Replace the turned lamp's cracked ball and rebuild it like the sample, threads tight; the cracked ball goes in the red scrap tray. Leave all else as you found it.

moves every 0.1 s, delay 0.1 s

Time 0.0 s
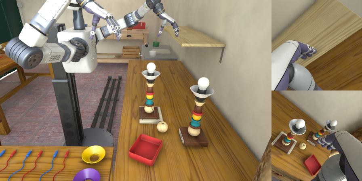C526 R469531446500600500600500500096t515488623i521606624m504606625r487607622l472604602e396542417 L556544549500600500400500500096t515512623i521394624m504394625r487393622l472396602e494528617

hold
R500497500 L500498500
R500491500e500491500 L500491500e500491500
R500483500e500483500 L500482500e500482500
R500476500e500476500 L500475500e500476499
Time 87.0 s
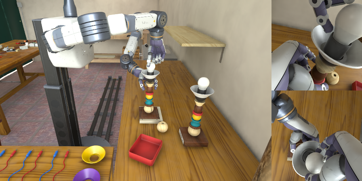C526 R522569464468586461554550567032t515514625i515579625m506544574r490541565l478539559e466517409 L521601464514557419401500483032t515486624i515421625m506456574r490460566l478461560e506527562

R503500495500563500500l501500501
R502500495500563500500e491490495
R500500496499563500500e491488496
R499499496499563500500e492489497
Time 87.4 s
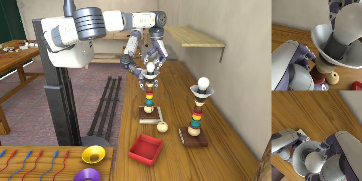C526 R522570463450586500586550500032t515514625i515579625m506544574r490541566l479539559e463514407 L521601464514557419401500483032t515486624i515421625m506456574r490460566l478461560e506527562

R499499496500563500500e492490497
R498500495500564500500e492489498
R497500496500563500500e494489500
R496500497500562500500e496491501
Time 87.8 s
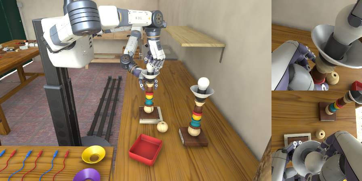C526 R521569463469586539554550432032t515514625i515579625m506544574r490541566l479539559e459509406 L521601464514557419401500483032t515486624i515421625m506456574r490460566l478461560e506527562

R496500498500560500500e498491503
R496500499500557500500e499491504
R496500500500547501500e500492505
R497500500500534501500
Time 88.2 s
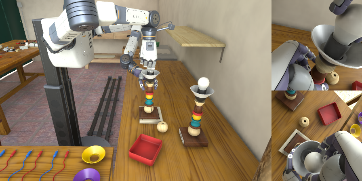C526 R521569463506586550491550414032t515514625i515579625m506544574r490541566l479539559e458506407 L521601464514557419401500483032t515486624i515421625m506456574r490460566l478461560e506527562

R499500500500521501500
R500500500500510500500
hold
hold
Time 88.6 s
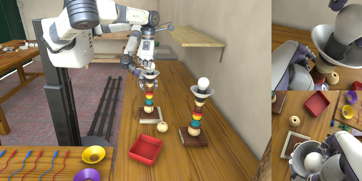C526 R521570463515587548474550417032t515514625i515579625m506544574r490541566l479539559e459505408 L521601464514557419401500483032t515486624i515421625m506456574r490460566l478461560e506527562

R500500500500499500500t500505500i500495500
R500500500500498500500
R500500500500497500500t500505500i500495500
R500500500500496500500t500502500
R501500500500492500500t500507499i501492499m500500499r500500499l500500499
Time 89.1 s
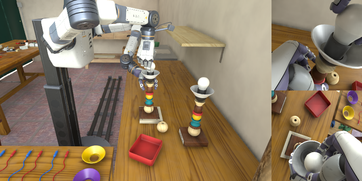C526 R521569463514587548476550417027t515518625i515575626m506544574r490541566l479539559e458505408 L521601464514557419402500483032t515486624i515421625m506456574r490460566l478461560e506527562

R501500500500487500500t501513498i502487498m500500497r500500497l500500497
R502500500500476500500t501514497i502486497
R503500500500465500500t500516497i502484497m500500497r500500497l501500497e500504497
R504500500500452500500m500500497r500500497
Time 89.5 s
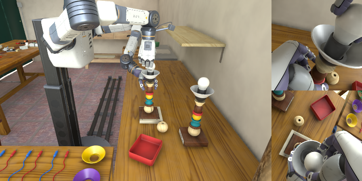C526 R521570463501587550498550413024t516519624i515574625m507544571r490541563l479540557e459507407 L521601464514557419401500483032t515486624i515421625m506456574r490460566l478461560e506527562

R505500502500444500500m500500497l501501498
R505500503500440500500t499515497m500500497r500500497l500500498e503509498
R504500504501439499500e504508500
R503500505501438499500m500500497r499500497l500500498e505509501
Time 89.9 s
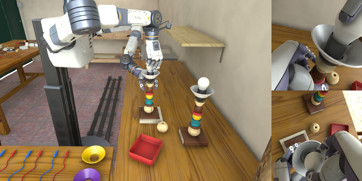C526 R522569463465587536560550437024t516520624i515574626m507544567r491540560l479540554e460510406 L521601464514557419402500483032t515486624i515421625m506456574r490460566l478461560e506527562

R502500505500437500500e507510502
R500500506500438500500m500500497r500501498l500501498e508510503
R499500506500438500500e508510503
R498500506500438500500e508510504
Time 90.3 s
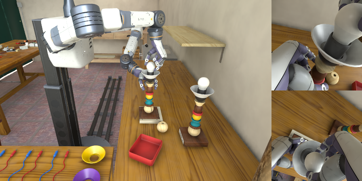C526 R522569463450587496586550506024t515520624i515574626m507544564r490541557l479541552e463515408 L521601464514557419402500483032t515486624i515421625m506456574r490460566l478461560e506527562

R497500505500437500500m500501499r499501499l500501499e508510504
R495500504500437501500e508511504
R494500504500438501500e507509504
R494500503500439500500t501514497r500502499e505507503
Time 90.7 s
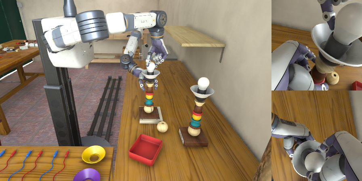C526 R522569463471587459550550571025t514520624i515574626m507545563r490542556l478542551e466518409 L521601464514557419402500483032t515486624i515421625m506456574r490460566l478461560e506527562

R494500501500439500500e504507502
R494500500500438501500e504507502
R495500499499438501500e503507501
R495500497500438500500e501506499
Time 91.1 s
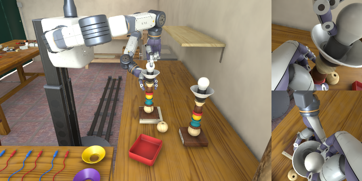C526 R521569464513587452478550584025t515519624i515573626m507545563r490543555l478542551e468521410 L521601464514557419401500483032t515486624i515421625m506456574r490460566l478461560e506527562

R496500496500437500500e499506497
R496500495500438500500e499506497
R497500495499439500500e498505496
R498500494499442500500e497505495
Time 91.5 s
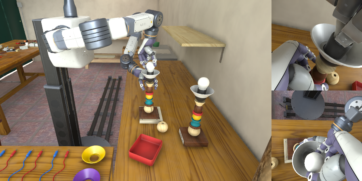C526 R521569464545587479422550537025t515519624i515573626m507545563r490543555l478542551e467524408 L521601464514557419401500483032t515486624i515421625m506456574r490460566l478461560e506527562

R500500495499447500500e496503495
R500500496500459500500
R500500497500472500500
R500500498500486500500
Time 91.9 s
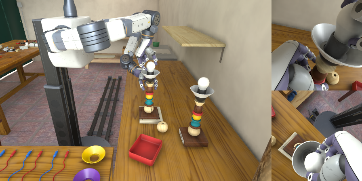C526 R521569463548587512416550480025t515519624i515573626m507545563r490543555l478542551e466525406 L521601464514557419401500483032t515486624i515421625m506456574r490460566l478461560e506527562

hold
hold
Rt501512498i501489498
Rt500504500i500496500
Rt500499500i500501500
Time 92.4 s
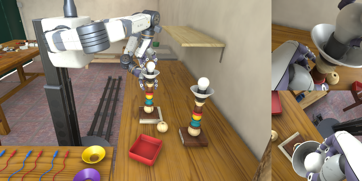C526 R521569463547587515417550474027t514517625i515573626m507545563r490543555l478542551e466525406 L521601464514557419401500483032t515486624i515421625m506456574r490460566l478461560e506527562

Rt500497500i500503500
Rt500496500i500505500
hold
Ri500504500m500500501r500499501l500500501
Rt501501500i501502500m500499505r500498504l500499504
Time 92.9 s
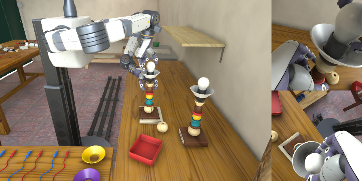C526 R521569463547587515417550474033t514513625i515578626m507545563r490543556l478542551e466525406 L521601464514557419401500483032t515486624i515421625m506456574r490460566l478461560e506527562

Rm500500506l501497504
Rm500500506r500498506l500499504
Rm500500506r500499504l500500502
Ri500499500m500499505r500500504l500500502
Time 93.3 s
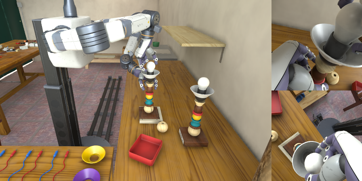C526 R521569463547587515417550474032t515514625i515579626m507544571r490540562l478540556e466525406 L521601464514557419401500483032t515486624i515421625m506456574r490460566l478461560e506527562

Rr500500502
Rr500500502l501500502
Rr500500502
Rl500500502
R500500500500504500500
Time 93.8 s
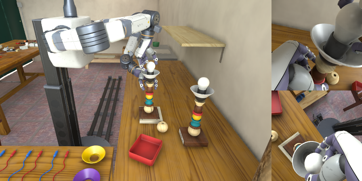C526 R521569463547587515417550474032t515514625i515579626m507543574r490541565l479540558e466525406 L521601464514557419401500483032t515486624i515421625m506456574r490460566l478461560e506527562

R500500501500511500500l500500501
R500500503500523500500l501500501
R500500504500537500500e503496504
R500500504500548500500e503493505
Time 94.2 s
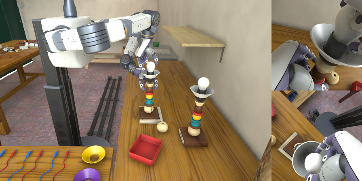C526 R521569463550587500413550501032t515514625i515579626m507543574r490541566l479539559e467525407 L521601464514557419402500483032t515486624i515421625m506456574r490460566l478461560e506527562

R500499505500555500500e503494505
R501500505500559500500e503495505
R503500504500561500500e502494504
R504499503500561500500e501494503
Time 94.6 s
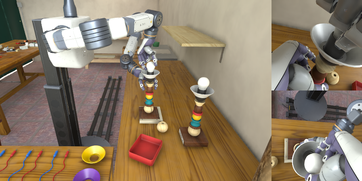C526 R521569464534587463441550563032t515514625i515579626m507543574r490541566l479539560e468522409 L521601464514557419401500483032t515486624i515421625m506456574r490460566l478461560e506527562

R505500502500561500500e500496501
R505500501500561499500e498494500
R505500500500560499500e496493498
R504499499500561500500e495493497
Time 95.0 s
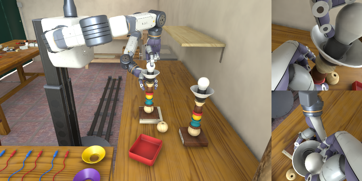C526 R521569464495586450509550586032t515514625i515579626m507543574r490541566l479540560e467520410 L521601464514557419402500483032t515486624i515421625m506456574r490460566l478461560e506527562

R504500498501561500500e495492497
R504500497500561499500e493491496
R503500497500561500500e492492495
R503500496500561500500
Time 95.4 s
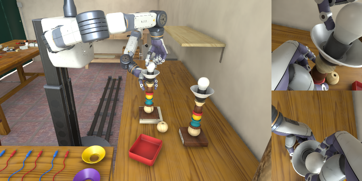C526 R522569463459587471571550549032t515514625i515579626m507543574r490541566l479539560e465516408 L521601464514557419401500483032t515486624i515421625m506456574r490460566l478461560e506527562

R502500495500561500500e491490495
R500500495500561500500e491488496
R499499495500560500500e491489496
R498500496500561500500e492490497
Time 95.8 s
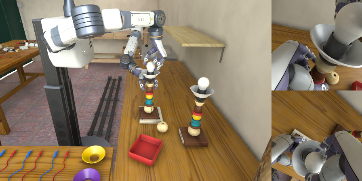C526 R521569463452587513584550478032t515514625i515579626m507543574r490541566l479539560e461512407 L521601464514557419401500483032t515486624i515421625m506456574r490460566l478461560e506527562

R498500496500561500500e493490498
R497500497500561500500e494490500
R497500497500562500500
R496500498500559500500
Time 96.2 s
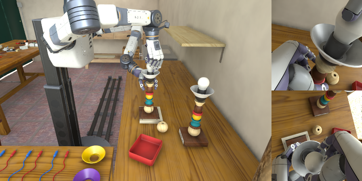C526 R521569463478587545538550422032t515514625i515579626m507543574r490541566l479540560e459509406 L521601464514557419401500483032t515486624i515421625m506456574r490460566l478461560e506527562

R496499499500556500500e498489504
R496500500500547500500
R497500500500535500500
R499501500500521501500
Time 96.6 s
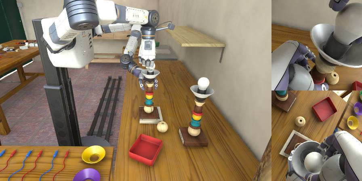C526 R521569463511587549482550415032t515514625i515579626m507543574r490541566l479540560e458505407 L521601464514557419402500483032t515486624i515421625m506456574r490460566l478461560e506527562

R500500500500510501500
hold
hold
R500500500500499500500t500505500i500494500 Lt500494500i500506500
R500500500500498500500 L500500501t500488500i500512500
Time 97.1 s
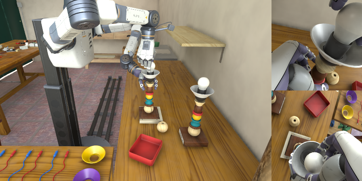C526 R521569463515587547474550417031t515515625i515578626m507543574r490541566l479540560e459505408 L521601464514557419401500483032t515486624i515421625m506456574r490460566l478461560e506527562

R501500500500497500500t500505500i500494500 Lt500488500i500512500
R501500500500496500500t500502499i500496499 Lt500500501i500501500
R501500500500492499500t500507499i501491498m500500499r500500499l500500499 Lt500497499i501505499m500500499r500500499l501500499
R501500500500486499500t500513498i501486497m500500497r500500497l500500497 Lt501491498i502510498m500500497r500500497l501500497
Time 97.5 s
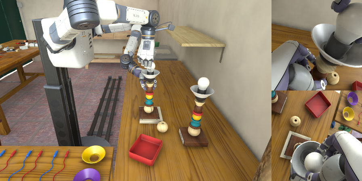C526 R521569463512587548478550416026t515518624i515574626m507543574r490541566l479540560e459506408 L521601465514557419401500483020t515478625i515429625m507456574r490460566l478461560e506527562

R502499500500476500500t500514498i502485497 Lt501485496i502515496
R503499500500466500500t500514498i502484497m500500497r500500497l501500497e500504498 Lt501486497m500500497r500500497l501500497
R504500501500453500500m500500497r500500497 Lm500500497r500500497l501499497
R505499502500444500500m500500497l501501498e501507497 Lm500500497r500500497
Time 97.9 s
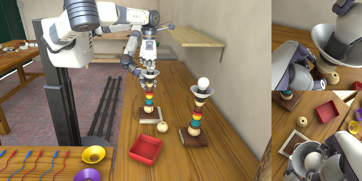C526 R521569463493587549512550414024t516519624i515573625m507544570r490540562l479540556e459508407 L521601465514557419402500483017t515476624i515432625m507456571r490460562l479461556e506527562

R504500503500439500500t500514497m500500497r500500497l500500498e503508498 Lm500500497r500500497l500500498
R504500504500438500500e504509499 Lm500500497r500499497l500500498
R503499505500438499500m500500497r500501497l500500498e506511500
R502499506500438500500e507510502 Lm500500497r500499498l500499498
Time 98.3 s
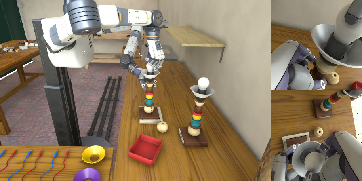C526 R522569463458587527572550452024t516519624i515573626m507544567r490540559l479540554e461512407 L521601465514557419402500483017t515476624i515432625m507456567r490460559l479460553e506527562

R500500506500438500500e507509503
R499500506500438500500m500501498r499501498l500501499e507509503
R498500506500437500500e508509504 Li502513497m500499498r499499499l500499499
R497500505500437500500e508510504
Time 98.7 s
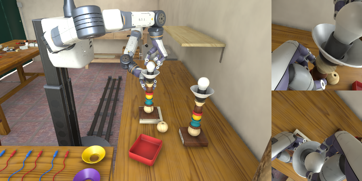C526 R522569463452587485583550525025t515519624i515574626m507544564r490542557l479541552e464515408 L521601464514557419401500483017t515476624i515432625m507456564r490459557l479459552e506527562

R496500504500438500500e507510503
R495500503500438500500e507508504 Lr500498499
R494499502500438500500
R494500502500438501500
